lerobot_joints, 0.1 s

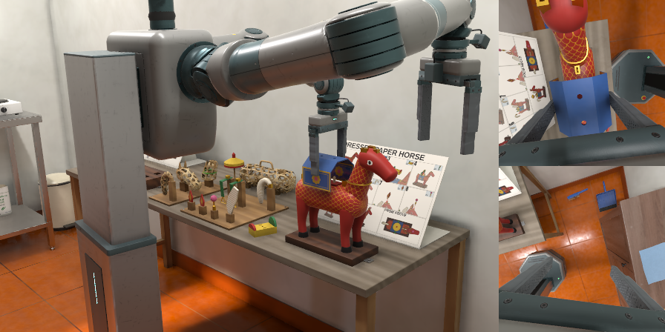R joints 34 102 -23 115 -77 96 -142, 383 -578 1173, 0 0 -100, -29 -96 0, 128. L joints 95 7 -108 97 -87 72 6, 545 -59 981, 0 0 -100, -99 -13 0, 112. Torso joints 798. Base. Camera -555 -1248 1427, 54 80 -26, 82 -57 -4
{"right_j1.pos": 33.8, "right_j2.pos": 101.5, "right_j3.pos": -22.9, "right_j4.pos": 115.3, "right_j5.pos": -76.6, "right_j6.pos": 95.9, "right_j7.pos": -142.4, "right_grip.pos": 100, "left_j1.pos": 95.1, "left_j2.pos": 7.4, "left_j3.pos": -107.7, "left_j4.pos": 96.8, "left_j5.pos": -87.0, "left_j6.pos": 72.3, "left_j7.pos": 5.9, "left_grip.pos": 87, "t1.pos": 798.0, "forward.pos": 0.0, "left.pos": 0.0, "turn_left.pos": 0.0}

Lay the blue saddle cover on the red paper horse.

{"right_j1.pos": 33.8, "right_j2.pos": 101.6, "right_j3.pos": -22.9, "right_j4.pos": 115.3, "right_j5.pos": -76.5, "right_j6.pos": 95.8, "right_j7.pos": -142.4, "right_grip.pos": 100, "left_j1.pos": 92.3, "left_j2.pos": 7.2, "left_j3.pos": -109.4, "left_j4.pos": 96.1, "left_j5.pos": -90.1, "left_j6.pos": 70.2, "left_j7.pos": 6.3, "left_grip.pos": 84, "t1.pos": 798.1, "forward.pos": 0.1, "left.pos": 0.0, "turn_left.pos": 0.0}
